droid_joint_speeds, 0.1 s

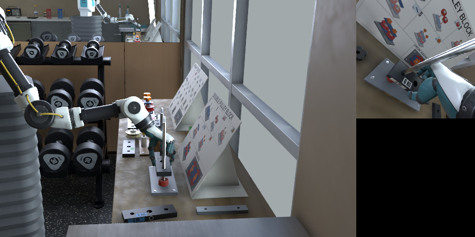R joints 21 22 75 5 -63 9, 541 -451 75, -5 -16 -99, 97 -26 0, 27, tips 15 17 124, 14 72 125, 7 45 63, -10 43 56, -22 41 51. Torso joints 447. Base. Camera 68 -1729 661, 36 88 -30, 93 -37 2

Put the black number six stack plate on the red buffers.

[0.00, -0.08, -0.25, -0.08, 0.25, 0.01, 0.88, 0.000, 0.000, 0.000, 0.000, 0.000, 0.000, 0.000, 0.000, 0.000, 0.000, 0.000, 0.000, 0.000, 0.000, 0.000, 0.000, 0.000, 0.000, 0.00]
